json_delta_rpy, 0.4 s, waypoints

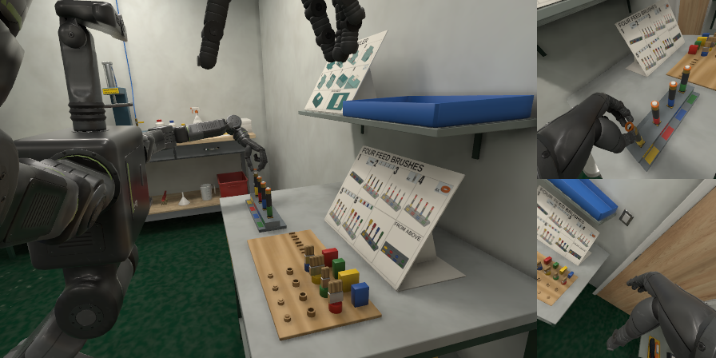R 324 -422 498, 1 0 -100, 100 -1 1, 96, tips 15 -12 123, 21 106 124, 4 106 125, -13 107 122, -28 104 102. L 445 506 159, -12 -31 -94, -91 41 -2, 14, tips 15 -33 124, 24 -62 125, 6 -61 125, -10 -41 62, -22 -39 57. Base. Camera 255 -701 462, 19 94 -28, 97 -22 -7

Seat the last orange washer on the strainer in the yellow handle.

{"right": {"position": {"x": 0.3, "y": -0.1, "z": -0.2}}, "left": {"position": {"x": 0.1, "y": -1.6, "z": -8.8}, "rotation": {"roll": -5.5, "pitch": 3.0, "yaw": -0.1}, "grip": 0.12, "thumb": {"thumb_x": 0.1, "thumb_y": -1.8, "thumb_z": -0.4}, "index": {"index_x": -0.3, "index_y": 1.0, "index_z": -0.5}, "middle": {"middle_x": 0.0, "middle_y": 0.1, "middle_z": -0.4}, "ring": {"ring_x": -0.1, "ring_y": -0.4, "ring_z": 0.5}, "little": {"little_x": 0.3, "little_y": 0.0, "little_z": 0.0}}}
